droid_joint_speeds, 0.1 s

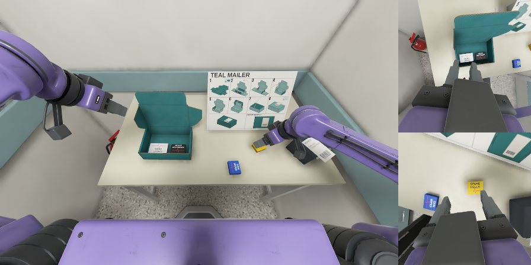R joints 98 87 80 133 -71 -84 42, 424 -284 113, 27 16 -95, 48 -88 -1, 73. L joints 124 80 93 133 -42 -109 73, 407 246 322, 46 -15 -88, -31 -95 1, 28. Torso joints 704. Base. Head 0 55. Camera 122 -1 609, 57 0 -82, 0 -100 0

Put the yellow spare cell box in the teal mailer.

[-0.01, 0.03, -0.05, -0.02, -0.09, 0.06, 0.03, 0.22, 0.01, 0.00, 0.00, 0.01, 0.01, 0.00, 0.01, 0.70, 0.000, 0.000, 0.000, 0.00, 0.00, 0.00]
